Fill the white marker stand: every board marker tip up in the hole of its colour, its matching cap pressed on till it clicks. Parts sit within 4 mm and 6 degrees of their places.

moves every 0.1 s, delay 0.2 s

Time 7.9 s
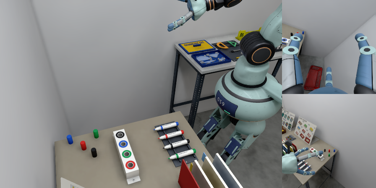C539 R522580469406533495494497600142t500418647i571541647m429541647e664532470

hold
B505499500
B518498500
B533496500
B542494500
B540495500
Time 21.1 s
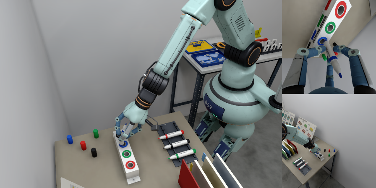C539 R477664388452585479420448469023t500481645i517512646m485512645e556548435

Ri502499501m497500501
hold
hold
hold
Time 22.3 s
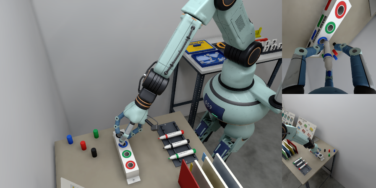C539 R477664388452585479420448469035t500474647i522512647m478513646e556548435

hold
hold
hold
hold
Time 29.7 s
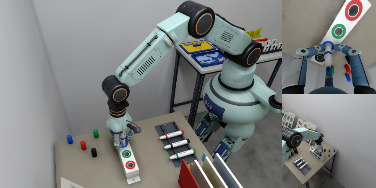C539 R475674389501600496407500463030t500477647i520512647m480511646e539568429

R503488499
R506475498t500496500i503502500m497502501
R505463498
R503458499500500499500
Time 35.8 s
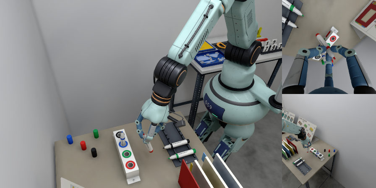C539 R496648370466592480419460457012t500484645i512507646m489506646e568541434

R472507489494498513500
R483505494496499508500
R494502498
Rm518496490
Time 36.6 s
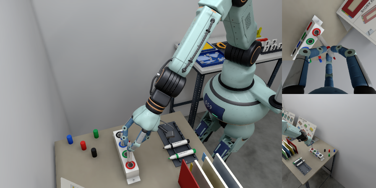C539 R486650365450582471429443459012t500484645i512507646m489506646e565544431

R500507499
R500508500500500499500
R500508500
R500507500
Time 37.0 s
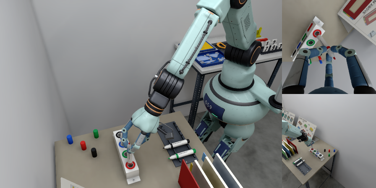C539 R486653364453583471428444458012t500484645i512507646m489506646e563545430

R500506500t500506497i482494490
R500505500
hold
Rt500505497m518496490
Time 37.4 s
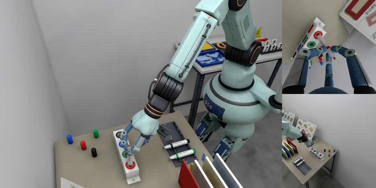C539 R486655364453583471428444458012t500484645i512507646m489506646e562546429

hold
hold
Rt500505498
hold
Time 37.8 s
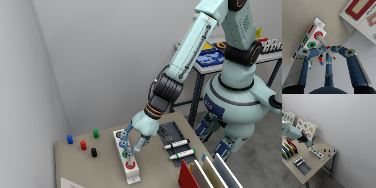C539 R486655364452583471428444458012t500484644i512507646m489506646e562547429

hold
R500507500m519497490
R500515500
R500519500
R500518500499500501500t500503499i486495493m513496493
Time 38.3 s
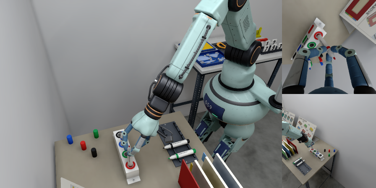C539 R486658364453583471428444458012t500484645i512507646m489506646e561548428

R500514500t500501500i495498498m505499498
R500507500500500500500t500499500i501501500m499501500
R500503500t500497500i503502500m498502500
Rt500495500i504503500m496503500
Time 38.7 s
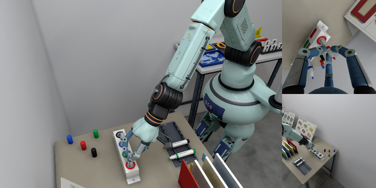C539 R486664364452583471428444459014t500483645i513508647m488506646e559551426

hold
Rt500499500i504502500m495503500
Rt500500501i504502500m495503501
Rt500499501
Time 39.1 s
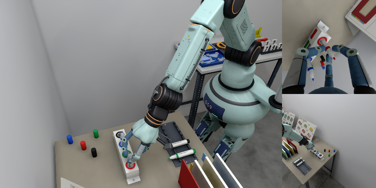C539 R486665364452583471428444459023t500479645i517510647m484509646e559551426

Rt500498501
hold
hold
hold
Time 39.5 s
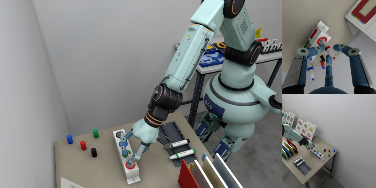C539 R486665364452583471428444459028t500478646i519512647m481511647e559551426

Rt500497501i502501500m497502500
hold
Rt500497500i502501500
hold
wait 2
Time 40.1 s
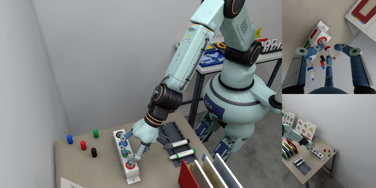C539 R486665364452583471428444459035t500474646i522513647m478513647e559551426

hold
R500488500
R500476501t500499500i502501500m499500500
R502474503502501496500
R505481506505502491500
R509491507506502487500
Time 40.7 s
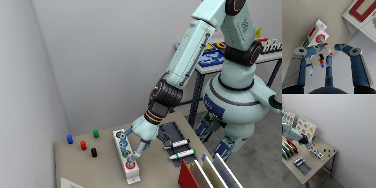C539 R486657365453584472427446458037t500474646i523513647m477513647e562547429

R511499508507502485500
R511504508507502484500
R512505508508502483500
R511505509508502483500
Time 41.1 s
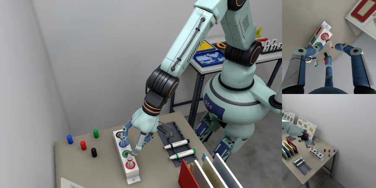C539 R491655369472594482416467457038t500473646i523514647m477513647e561547429

R511506509508502483500
R511506509508502483500
R511506509508502483500
R511506510507502483500
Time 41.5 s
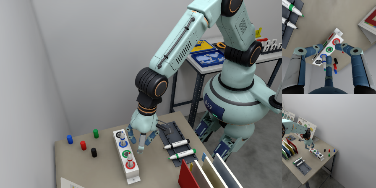C539 R496658372493599493410490456038t500473646i524514647m477513647e556553427

R511507510507502483500
R510507509508502483500
R510506509508502483500
R511507509508502483500
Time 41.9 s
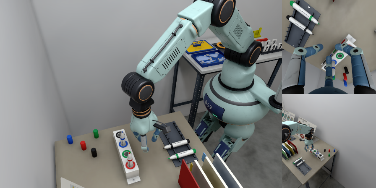C539 R501660377518598503410518460038t500473646i524514647m477513647e549561424

R511508509508502484500
R512509510508502484500
R512510510508502483500
R513514511508502483500
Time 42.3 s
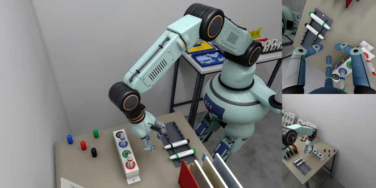C539 R507663381542590514417544466038t500473646i524514647m477513647e543572421

R513518510507502484500
R513522508506502488500
R511524507504501493500
R507517504501501496500
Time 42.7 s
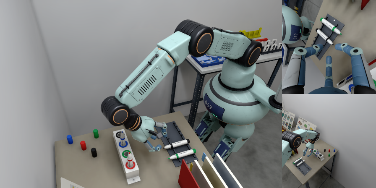C539 R513669386562575521429566475038t500473646i524514647m477513647e537584418

hold
R500500500500500500500
R500500500
hold
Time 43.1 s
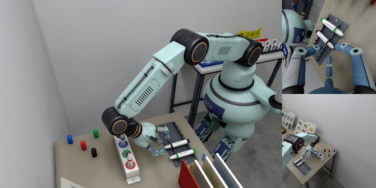C539 R516675387566572522432570477038t500473646i524514647m477513647e536587418

hold
hold
R506506502500500501500
R512513505
R514515505500500501500
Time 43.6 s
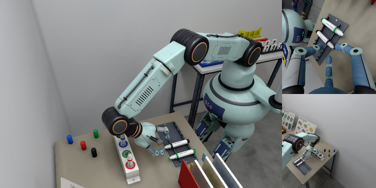C539 R516675387566572522432569477038t500473646i524514647m477513647e536586418

R512514504t500505500i495497500m505497500
R510513503
R508510503m505497500
R505505502t500505500i495497499m505497499
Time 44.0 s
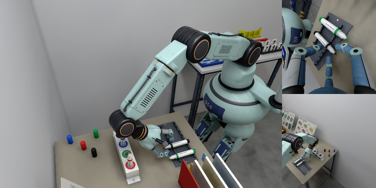C539 R521682389565573522431569477034t500476646i522513647m479512647e537585417

Rt500505500i495497499m505497499
Rt500499500i495497500m505497500
Rt500498500m504498500
Ri496498500m504498500
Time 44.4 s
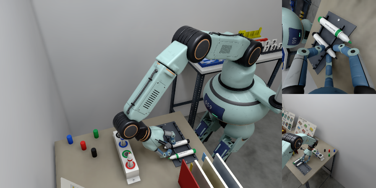C539 R523683390565573522431569477022t500480647i516510646m484509646e537584417

Ri495497500m505498500
Ri499499500m505498500
Rt500504499i496497498m504498498
Rt500509497i489495494m510495494
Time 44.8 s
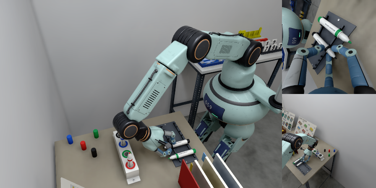C539 R523684390565573522431569477019t500478647i513508647m488507647e537585417

Rt500513494i483491489m515492489
R500499500499500501500t500512494i483491489m516492489
R500491500499499502500t500511495m515492490
R499480500498499504500i484492491
